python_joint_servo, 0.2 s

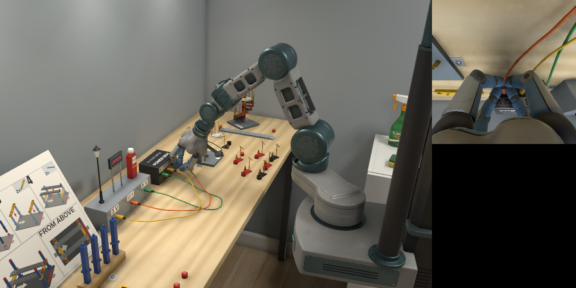R joints 55 -42 22 117 -2 14 -49, 611 -226 37, 45 -7 -89, 72 61 32, 8, tips 0 -11 153, 10 0 153, 0 16 156, -17 0 156. Torso joints 522. Base. Camera 145 1154 780, 22 -89 -41, -97 -25 2
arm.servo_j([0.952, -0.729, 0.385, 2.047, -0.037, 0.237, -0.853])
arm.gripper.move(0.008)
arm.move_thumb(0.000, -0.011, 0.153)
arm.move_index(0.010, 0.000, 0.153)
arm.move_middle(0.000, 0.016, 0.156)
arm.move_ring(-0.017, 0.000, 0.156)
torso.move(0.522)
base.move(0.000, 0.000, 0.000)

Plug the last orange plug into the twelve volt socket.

arm.servo_j([0.972, -0.754, 0.390, 2.041, -0.036, 0.236, -0.851])
arm.gripper.move(0.000)
arm.move_thumb(0.000, 0.009, 0.139)
arm.move_index(-0.022, 0.000, 0.128)
arm.move_middle(0.000, -0.022, 0.127)
arm.move_ring(0.023, 0.000, 0.125)
